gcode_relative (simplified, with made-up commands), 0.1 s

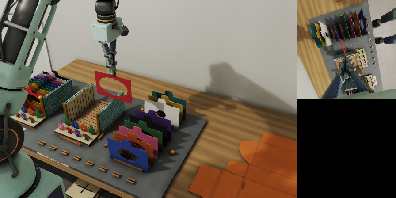R 564 62 1095, 0 -1 -100, -100 1 -1, 1. Base. Camera -228 -503 1620, 73 38 -56, 46 -89 0

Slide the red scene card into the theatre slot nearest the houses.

G91 G1 X-9.4 Y21.3 Z-2.2 A0.0 B0.0 C0.0 S0.0
